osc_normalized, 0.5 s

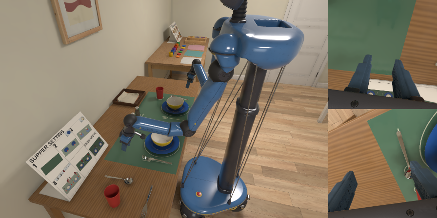R 301 -531 901, 22 -11 -97, 22 97 -6, 92. L 568 321 863, 26 -4 -97, 9 100 -1, 37. Base. Camera 126 1085 1719, 21 -80 -56, -97 -25 -1

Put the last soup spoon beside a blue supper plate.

[0.000, 0.000, 0.000, 0.000, 0.000, 0.000, -0.96, -0.085, 0.585, -0.132, 0.025, 0.229, 0.046, 0.27, 0.000, 0.000, 0.000]
